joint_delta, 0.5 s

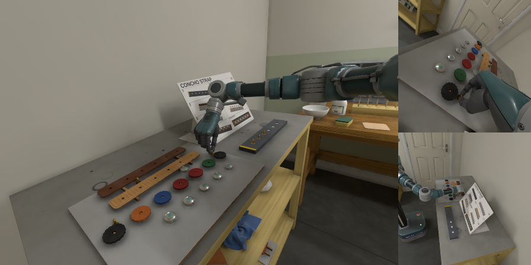R joints 68 60 -69 64 116 -82 -84, 559 -352 32, 0 0 -100, 13 99 0, 0, tips 15 38 123, 17 55 125, 6 44 68, -10 41 61, -22 40 55. Torso joints 654. Base. Camera 283 194 352, 47 -80 -37, -88 -47 -9

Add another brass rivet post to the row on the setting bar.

R519498507498495479514501t500501500i500498499m500500500r500500500l500500500
